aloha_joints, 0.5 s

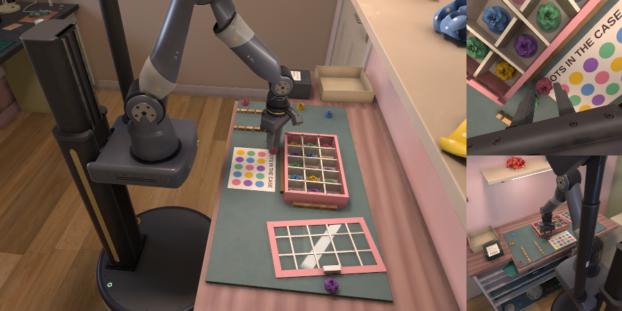R joints -9 33 104 0 43 40, 436 59 48, 0 0 -100, -51 -86 0, 34. Torso joints 500. Base. Camera 391 -794 734, -8 75 -66, 99 10 0
[-0.156, 0.572, 1.814, -0.002, 0.758, 0.692, 0.31, 0.500, 0.000, 0.000, 0.000]

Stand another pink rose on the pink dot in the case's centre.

[-0.156, 0.606, 1.821, -0.002, 0.717, 0.692, 0.31, 0.500, 0.000, 0.000, 0.000]
